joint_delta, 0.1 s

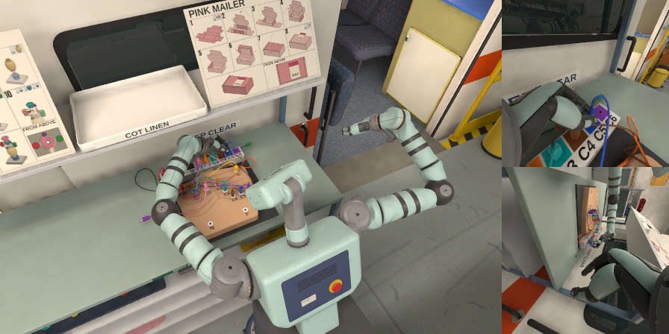R joints 135 134 -86 110 -64 77 63, 479 -434 180, 74 -5 -67, 8 100 2, 16, tips 12 19 105, 12 59 105, 5 36 62. L joints 111 49 -69 66 141 -60 39, 696 2 81, -36 -64 -68, -90 44 6, 2, tips 14 -29 104, 13 -49 105, 6 -37 52. Torso joints 59. Base. Camera -220 322 1096, 58 -27 -76, -44 -90 -2

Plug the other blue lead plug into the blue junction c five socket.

R500499501499500501500501t500500500i500500500m500500500 L499500500500499500500498t502481492i503519492m500500500 B500500500
